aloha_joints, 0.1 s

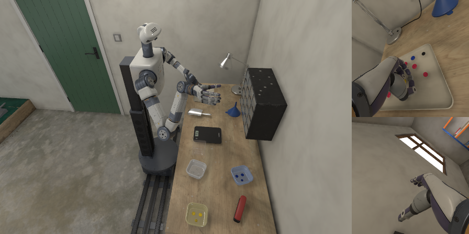R joints 31 34 4 136 -21 -79 116, 523 -417 616, 99 -4 16, -6 -98 16, 96, tips 15 -12 123, 21 106 124, 4 106 125, -13 107 122, -28 104 102. L joints 0 60 -39 116 8 -58 74, 425 330 29, 1 0 -100, -97 -26 -1, 7, tips 18 -30 107, 18 -61 108, 6 -44 67, -10 -40 60, -21 -39 54. Torso joints 803. Base. Camera 455 -1227 1188, -14 72 -68, 99 15 -5
[0.005, 1.052, -0.677, 2.016, 0.136, -1.013, 1.287, 0.07, 0.018, -0.030, 0.107, 0.018, -0.061, 0.108, 0.006, -0.044, 0.067, -0.010, -0.040, 0.060, -0.021, -0.039, 0.054, 0.534, 0.592, 0.069, 2.367, -0.373, -1.379, 2.018, 1.00, 0.015, -0.012, 0.123, 0.021, 0.106, 0.124, 0.004, 0.106, 0.125, -0.013, 0.107, 0.122, -0.028, 0.104, 0.102, 0.803, 0.000, 0.000, 0.000]

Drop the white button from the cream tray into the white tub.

[0.003, 1.085, -0.650, 2.105, 0.126, -1.046, 1.294, 0.00, 0.018, -0.033, 0.105, 0.019, -0.057, 0.105, 0.006, -0.043, 0.065, -0.009, -0.041, 0.058, -0.021, -0.041, 0.053, 0.533, 0.593, 0.070, 2.368, -0.372, -1.380, 2.018, 1.00, 0.015, -0.012, 0.123, 0.021, 0.106, 0.124, 0.004, 0.106, 0.125, -0.013, 0.107, 0.122, -0.028, 0.104, 0.102, 0.803, 0.000, 0.000, 0.000]
